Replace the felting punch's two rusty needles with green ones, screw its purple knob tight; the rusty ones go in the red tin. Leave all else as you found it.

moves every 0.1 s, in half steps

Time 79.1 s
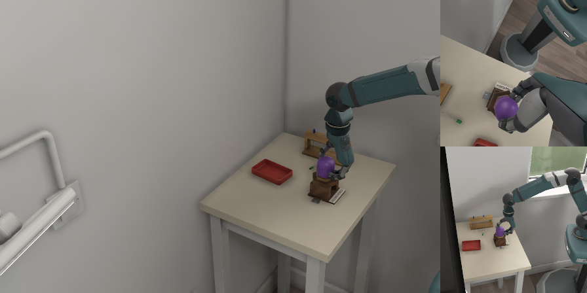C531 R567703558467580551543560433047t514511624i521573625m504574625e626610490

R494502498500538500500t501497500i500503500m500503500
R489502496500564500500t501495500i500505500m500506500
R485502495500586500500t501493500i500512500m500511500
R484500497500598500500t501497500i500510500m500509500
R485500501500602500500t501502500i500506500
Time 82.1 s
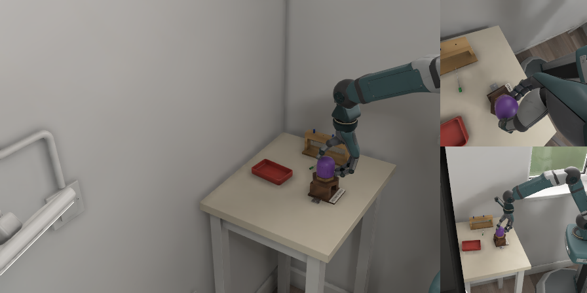C531 R568703560444580522574560471053t514512624i521580625m504580625e628610492

R499502491500564500500t501499500i500495500m500495500
R497502495498544499500i500495500m500495500
R497500497498526499500i500495500m500495500
Ri500495500m500495500
R502500501500498500500i499500500m500495500
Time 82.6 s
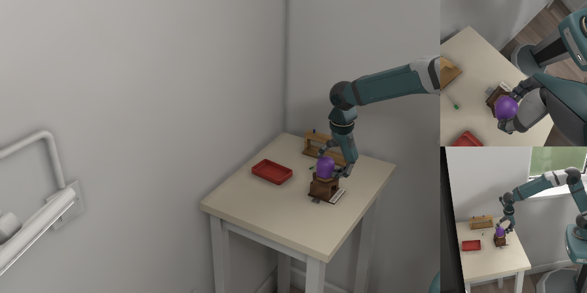C531 R568704559452580537563560451049t515509624i522574626m504574626e627610491

R501500503500488500500t501506500i499499499m500499499
R501500504500478500500t500510500i500497499m500499499
R502500507500460500500t500509500
R503500509500442500500i500495500m500497499
R502502513500422500500
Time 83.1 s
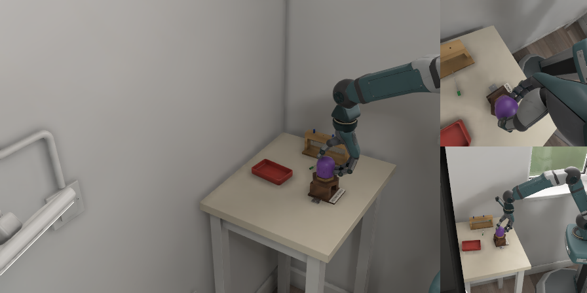C531 R568703560442580517577560477047t516512624i521574625m504574625e628610492

R501502517500406500500m501496499
R496502518500400500500
R492502516500398500500
R489502515502396501500
R486502512502394501500
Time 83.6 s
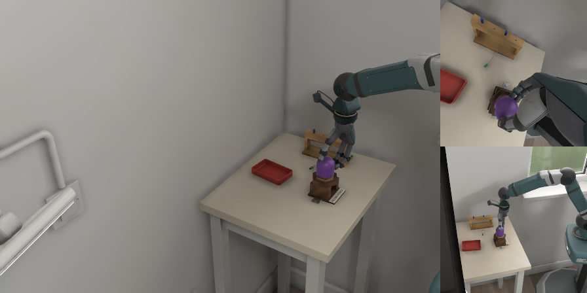C531 R568703562452580463564560548047t516512624i521573625m504573625e627613497

R484502510500394500500
R481504506500392500500
R479504501502388501500
R478504497502386501500t498506499m500497500
R479504493500386500500
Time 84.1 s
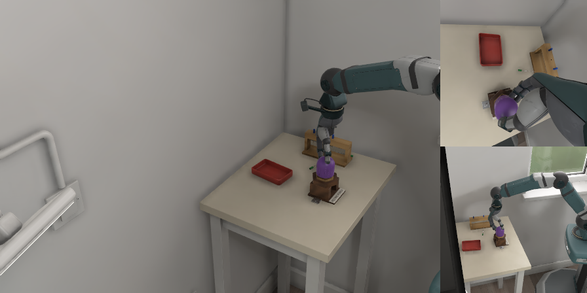C531 R565703564506580440491560580046t515513624i521573625m504574625e621619504

R481504487500386500500
R483504482500384500500
R486504479499382497500
R490504478499382497500m501498500
R495506475499382497500t501506500i500496499
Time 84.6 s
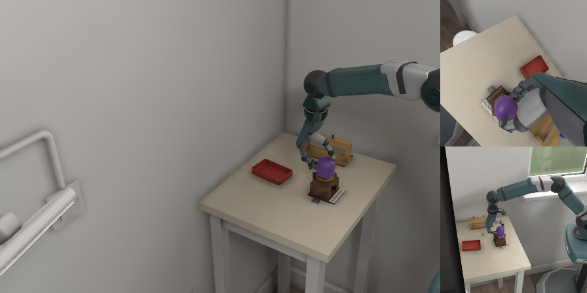C531 R563703561555580478425559530046t514513624i521573625m504574625e615622504

R500504475499382497500
R506504477499382497500
R511504478499386497500
R514504482499386497500
R516504484499388497500
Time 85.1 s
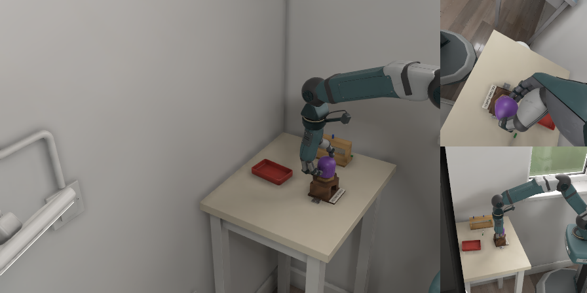C531 R563703558546580539438560449046t515513624i521573625m504574625e616618498

R518504489499390497500
R519504494499390497500
R520504496499392497500
R521504501498394499500
R520504502500400500500
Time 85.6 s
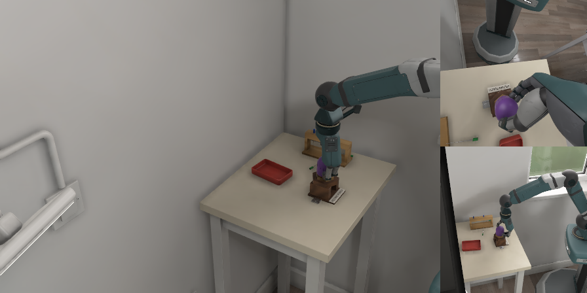C531 R566703558492580560510560421046t514513624i521573625m504574625e622612492

R515504505500414500500
R511504506498432499500
R506502506498456499500
R504502506500474500500
R503504503500488500500
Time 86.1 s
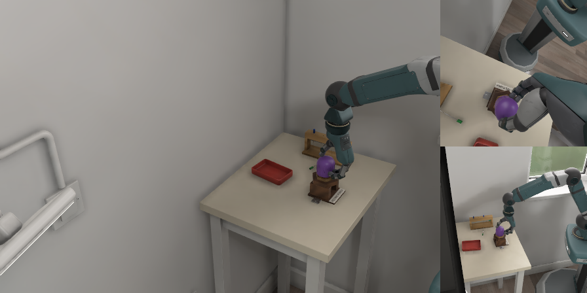C531 R567703558466580550545561434046t514512624i521573625m504574626e626610490

hold
hold
R500500500500500500500
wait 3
R499502502500502500500i500498500
R499504502500506500500t500502500i500499500m500499500
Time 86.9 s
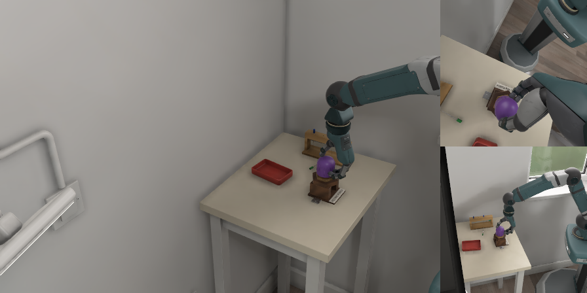C531 R567703558466580550545561434046t514513624i521573625m504574626e627610490

R496504501498520499500t500499500i500501500m500501500
R494504498498538499500t500497500i500503500m500503500
R491504497500564500500t501495500i500505500m500505500
R487502496500588500500t501493500i500511500m500511500
R482500498500600500500t502494500m500509500
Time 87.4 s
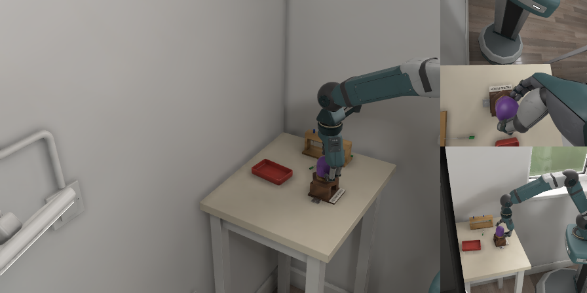C531 R566703558497580560504560420060t514506624i521581625m504581626e623612492

R483500501500602500500t501499500
R484500503500604500500t500503500
R483500507500606500500t500504500
R484500510500608500500
R487500513500612500500
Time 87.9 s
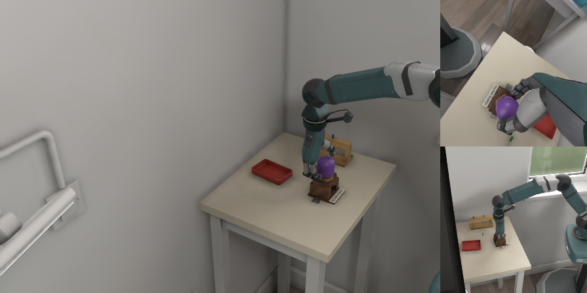C531 R563703559549580535436560453062t515508624i521585625m504585626e616618498

R493500515500612500500
R494500517502612501500
R498500518502614501500
R502500520502614501500
R506500519500616500500
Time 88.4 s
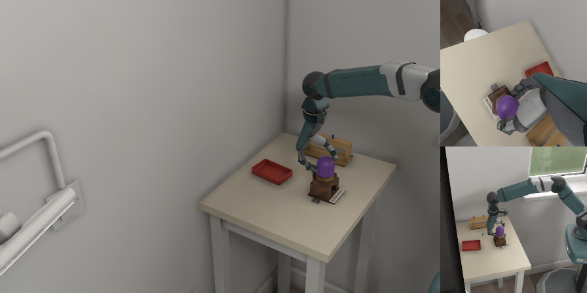C531 R563703561555580475428560534062t515508624i521585625m504585626e615622504

R510500516500616500500t500505500i500494500m500495500
R513500513500614500500
R513500511502610501500t500505500m500495500
R513500506502596501500t500505500i500500501m500495500
R511500504500576500500t500499500i500501500m500495500
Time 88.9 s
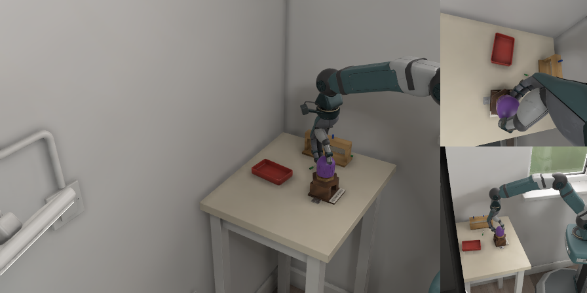C531 R565703563509580441488560579053t515512624i521581626m505580626e620620505

R510500501500550500500t501502500i500498500m500499500
R504500499500528500500t501506499i500495499m500498499
R503500499500512500500
R500500500500500500500t500507500i499495500m500497499
R498500499500488500500m500496500
